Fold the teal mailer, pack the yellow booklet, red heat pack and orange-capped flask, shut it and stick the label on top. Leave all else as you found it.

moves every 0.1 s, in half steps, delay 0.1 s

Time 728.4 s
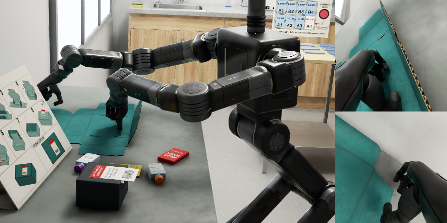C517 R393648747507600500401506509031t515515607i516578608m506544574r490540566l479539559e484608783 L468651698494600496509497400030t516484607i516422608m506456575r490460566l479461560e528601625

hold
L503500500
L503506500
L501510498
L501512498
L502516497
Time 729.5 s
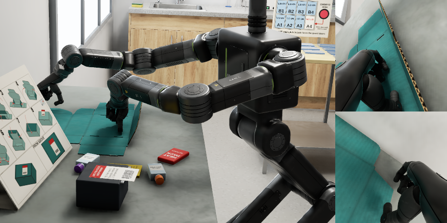C517 R394648747506600500401506509031t515515607i516578608m506544574r490540566l479539559e484608783 L468652698493600497509498400030t516484607i516422606m506456575r490460566l479461560e528603625

Lt500501501i499498504
hold
R501502498 L501524496
R501508498 L501528496t500501500i499497504
R506514499498500499500
R510516497 Li499496505
R513512495 Lt500501501
R515506493 Li499495505
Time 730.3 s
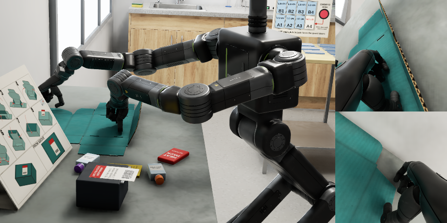C517 R395651747507600499401507509031t515515607i516578608m506544574r490540566l479539559e484609783 L468652699493600497509498400030t516484607i516423606m506456575r490460566l479461560e528603626

R513502495
R512500494e500496510 Lt499501500i498494505
R509500494501500498500 L502530494
Ri501495499 Li498493505
Ri501493499
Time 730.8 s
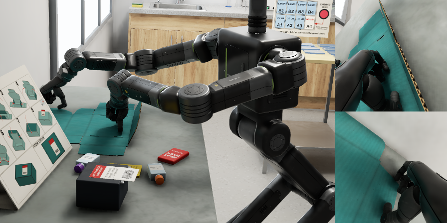C517 R397651746507600499401507509034t515515607i515584608m506544574r490540566l479539559e485609786 L468652699493600498509498400030t516485607i516424606m506456575r490460566l479461560e528603626

Ri501492499 Li498492505
Ri501491499 Lt499500500i498491505
Ri502490498 Li498491506
R506500495i502489498 Li498490506
R509492494i502488498
R510472493i502487497 Li498489506
R513448492i502486497
R519428491i502485496
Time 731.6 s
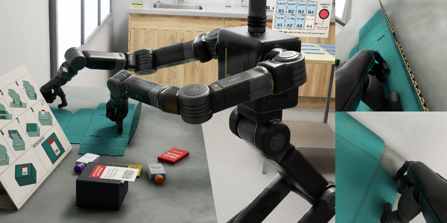C517 R398649746507600500401507510034t515515607i515584609m506544574r490540566l479539559e485608786 L468652699493600498509499400030t516485607i516423607m506456575r490460566l479461560e528603625

R528420488i503484496 Li497488506
R539420486i503483495
R546426484i503482495
R552434483i503482495
R540450485 Li497487505
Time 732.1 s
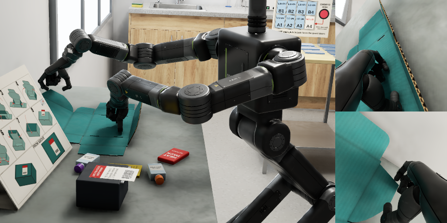C517 R403631745506600499401506510032t515515607i516580607m506544574r490540566l479539559e485603789 L468652699493600498509499400030t516485607i516423607m506456575r490460566l479461560e528603625

R504470491
R460498501i499505502
R425540505i498511504m500500501
R422560506i498511503
R450546504
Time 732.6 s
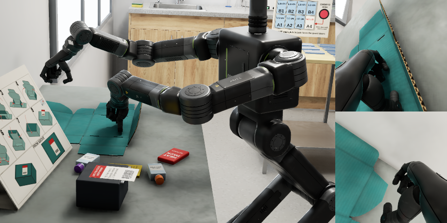C517 R399629744508600499401508509029t515515607i516574607m506544574r490540566l479539559e482601783 L468652698493600499509499400029t516484607i516422607m506456575r490460566l479461560e528603625

R480516500
hold
hold
Lt499502501
Li497487505
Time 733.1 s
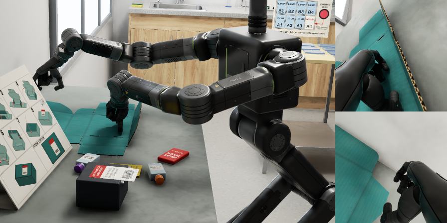C517 R395632744507600500401507509031t515515607i516578607m506544575r490540566l479539559e481601782 L468652698493600499509499400030t516484607i516422607m506456575r490460566l479461560e528603625

hold
R496502499 L501530496
Lt500503500
R496502499
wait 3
R497514498500498497500
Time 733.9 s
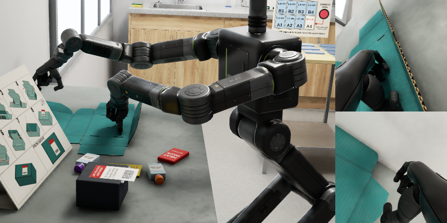C517 R394633745507600499401507509031t515515607i516578607m506544575r490540566l479539559e481601781 L468652698493600499509499400030t516484607i516422607m506456575r490460566l479461560e528603625

R495532497500494497500
R492556494499492494500
R489568495499490492500 Lt500504501
R493572495500490490500
R502562494500492490500e499510487
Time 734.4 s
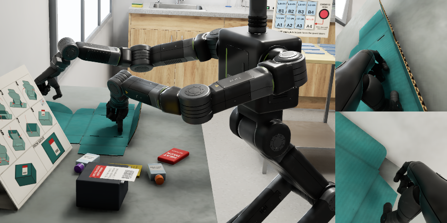C517 R393645744513599499401513502031t515515607i516578607m506544575r490540566l479539559e481605777 L468652698493600498509499400030t516484607i516422607m506456575r490460566l479461560e528603625

R516536494500494493500
R525506496499498494500 L501530496t500504500
R525470496t501500500
R522444493500500497500i500499500 Li497486505
R523420489501496498500i500498500 Lt500505500
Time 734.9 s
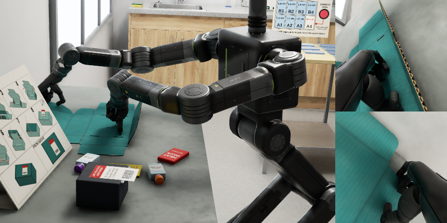C517 R397646743517599500401517500032t516515607i516580607m506544575r490540566l479539559e482606780 L468652699493600498509499400030t516484607i516422607m506456575r490460566l479461560e528603625

R529410486498492499500
R540408489497484500500
R547410492496478499500i501497499
R552420496494468501500i501496499
R553426498492460501500
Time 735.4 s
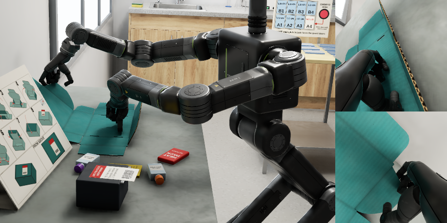C517 R406626742517599500402517489032t516515607i516580608m506544574r490540566l479539559e482600786 L468652699493600498509499400030t516484607i516423607m506456575r490460566l479461560e528603625

R549440503488450503500
R544450507484444506500
R540462506481440506500e524496546 Li497485505
R537468507479440505500
R533478506475440504500
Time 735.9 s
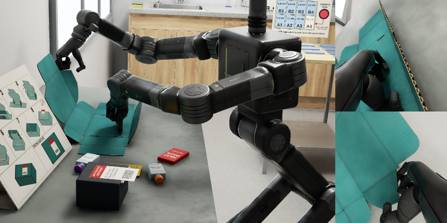C517 R418613743514599494419508442030t516515607i516577608m506544575r490540566l479539559e488598799 L468652699493600498509499400030t516484607i516423607m506456575r490460566l479461560e528603625

R529488504472442505500
R527492504470442504500
R528496503470442504500 Lt500505499
R527504500468444507500i500501500
R528512498467446508500
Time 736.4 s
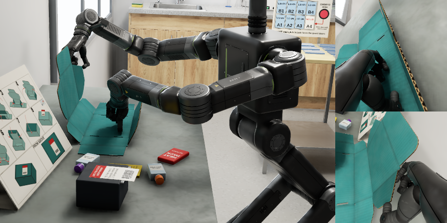C517 R425610744516596479451489414030t516515607i516577607m506544575r490540566l479539559e490601801 L468652699493600498509499400030t516484607i516422607m506456575r490460566l479461560e528603625

R528522495466446510500
R527530493467446508500i500501500 Li497484504
R525548489471446506500 Lt501505499
R523562485477446505500i500501501
R520572480488450506500
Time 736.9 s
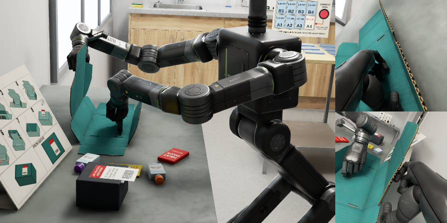C517 R432619742524589461498460408031t516515607i516578607m506544575r490540566l479539559e489609794 L468652699493600498509499400031t516485607i516422607m506456575r490460566l479461560e528603625

R518576478500456507500
R521574481509470509500
R528572485516484509500
R539562491522498511500 Li498486505
R548550495525506513500e544528559
